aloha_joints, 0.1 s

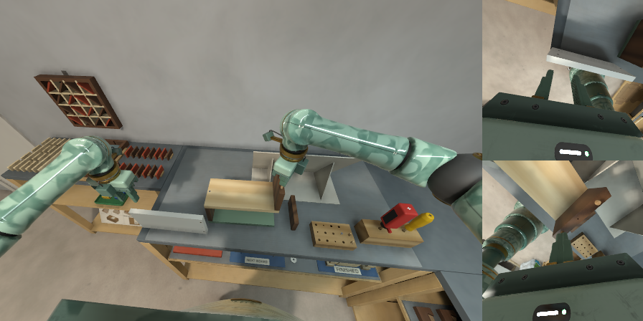R joints 76 27 -83 96 113 -112 45, 448 -100 296, 0 0 -100, 86 -50 0, 0. L joints 18 55 -17 106 102 -125 67, 385 404 237, 1 0 -100, 0 -100 0, 36. Torso joints 495. Base. Head 5 46. Camera 105 7 734, 70 6 -72, 8 -100 0
[0.318, 0.963, -0.299, 1.850, 1.774, -2.178, 1.167, 0.33, 1.334, 0.468, -1.441, 1.675, 1.970, -1.953, 0.782, 0.00, 0.495, 0.000, 0.000, 0.000, 0.081, 0.798]

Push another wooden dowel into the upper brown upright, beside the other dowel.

[0.321, 0.961, -0.300, 1.847, 1.774, -2.180, 1.167, 0.33, 1.309, 0.467, -1.442, 1.666, 1.938, -1.935, 0.766, 0.00, 0.494, 0.000, 0.000, 0.000, 0.081, 0.798]
